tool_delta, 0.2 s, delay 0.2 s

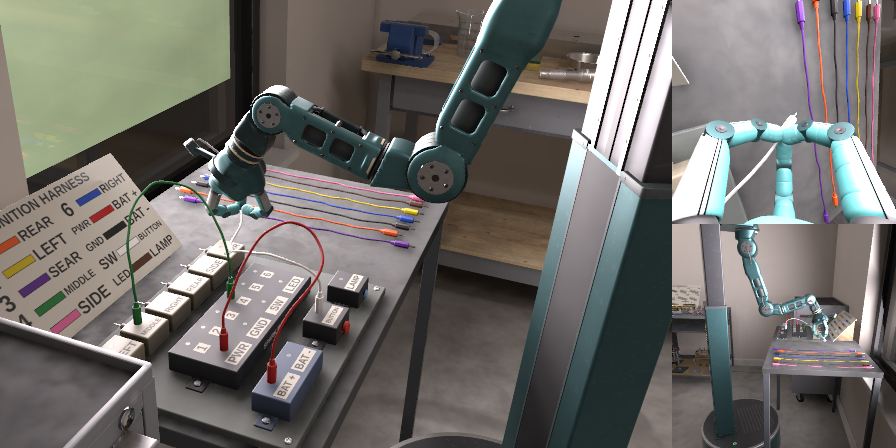R -139 542 1086, -2 86 52, 84 -26 47, 1, tips 0 -10 137, 5 3 136, -9 5 137. Base. Camera 1397, 3 46 89, 100 -6 0

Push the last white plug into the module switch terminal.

R500500500500500500499t500507495i496498498m508495493 B500500500
